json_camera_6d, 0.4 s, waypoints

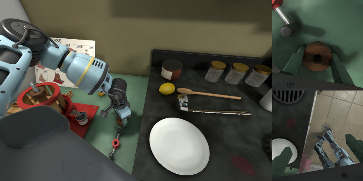R 373 115 88, 0 73 69, 29 66 -69, 110. L -73 149 650, 0 73 68, -56 -57 60, 52. Base. Head 33 43. Camera 1369, 0 -73 -68
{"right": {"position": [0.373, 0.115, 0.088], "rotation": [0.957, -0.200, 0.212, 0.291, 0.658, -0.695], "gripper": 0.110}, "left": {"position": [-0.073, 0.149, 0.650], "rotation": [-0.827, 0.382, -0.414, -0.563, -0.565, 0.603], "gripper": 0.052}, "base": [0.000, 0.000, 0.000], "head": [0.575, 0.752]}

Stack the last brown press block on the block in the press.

{"right": {"position": [0.373, 0.115, 0.089], "rotation": [0.957, -0.207, 0.205, 0.291, 0.664, -0.689], "gripper": 0.110}, "left": {"position": [-0.085, 0.119, 0.625], "rotation": [-0.820, 0.391, -0.417, -0.572, -0.562, 0.598], "gripper": 0.042}, "base": [0.000, 0.000, 0.000], "head": [0.574, 0.752]}
